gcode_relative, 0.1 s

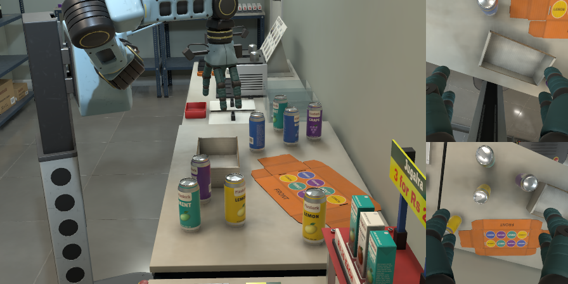R 282 -401 327, 0 0 -100, 0 100 0, 112, tips 19 -66 131, 19 66 131, -19 66 131, -19 -66 131. L 409 -49 297, 0 0 -100, 0 -100 0, 112, tips 19 66 131, 19 -66 131, -19 -66 131, -19 66 131. Base. Camera -140 -1582 699, 30 88 -36, 94 -33 -3

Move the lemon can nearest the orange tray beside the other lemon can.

T1 G91 G1 X15.0 Y-19.3 Z-14.6 A0.1 B0.1 C-4.5 S107.3
T1 M100 (thumb) 0.0 6.0 0.0
T1 M100 (index) 0.0 -6.0 0.0
T1 M100 (middle) 0.0 -6.0 0.0
T1 M100 (ring) 0.0 6.0 0.0
